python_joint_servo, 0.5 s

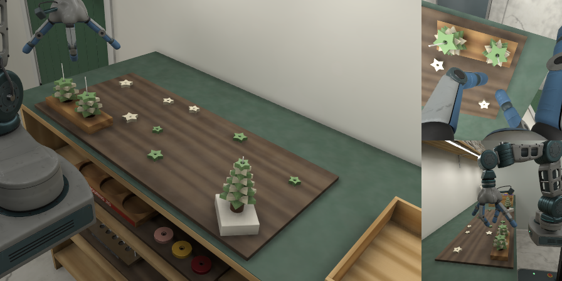R joints -84 56 6 97 0 77 -32, 386 327 181, 0 0 -100, 51 86 0, 25, tips 0 -22 157, 124 0 138, 0 22 158, -124 0 138. Torso joints 564. Base. Camera -202 -710 639, 64 54 -54, 67 -74 6
arm.servo_j([-1.468, 0.985, 0.104, 1.698, 0.004, 1.342, -0.557])
arm.gripper.move(0.025)
arm.move_thumb(0.000, -0.022, 0.157)
arm.move_index(0.124, 0.000, 0.138)
arm.move_middle(0.000, 0.022, 0.158)
arm.move_ring(-0.124, 0.000, 0.138)
torso.move(0.564)
base.move(0.000, 0.000, 0.000)

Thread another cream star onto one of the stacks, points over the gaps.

arm.servo_j([-1.296, 0.868, 0.401, 1.470, -0.009, 1.271, -0.973])
arm.gripper.move(0.024)
arm.move_middle(0.000, 0.022, 0.157)
arm.move_ring(-0.123, 0.000, 0.139)
